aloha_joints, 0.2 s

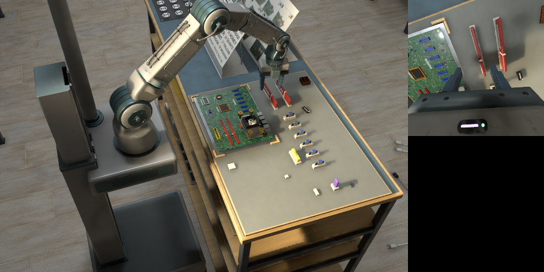R joints -9 44 4 87 -4 50 -64, 625 117 98, -1 0 -100, 98 -21 -1, 60. Torso joints 543. Base. Camera -25 -1017 1257, 20 63 -75, 95 -32 -1
[-0.152, 0.763, 0.076, 1.523, -0.067, 0.865, -1.109, 0.54, 0.543, 0.000, 0.000, 0.000]

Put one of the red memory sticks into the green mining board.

[-0.148, 0.830, 0.112, 1.458, -0.107, 0.865, -1.221, 0.54, 0.543, 0.000, 0.000, 0.000]
